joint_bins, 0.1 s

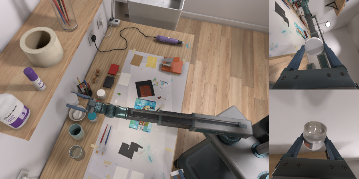R joints 38 167 166 -1 25 1, 800 -754 248, 72 -55 42, 61 79 0, 66. L joints -9 60 43 90 -96 165, 487 -140 148, -26 -97 0, -25 7 97, 66. Torso joints 419. Camera 741 -158 1252, -25 -41 -88, -87 50 1

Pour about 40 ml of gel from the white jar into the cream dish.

128 130 130 129 148 127 179 128 128 128 128 128 128 177 128
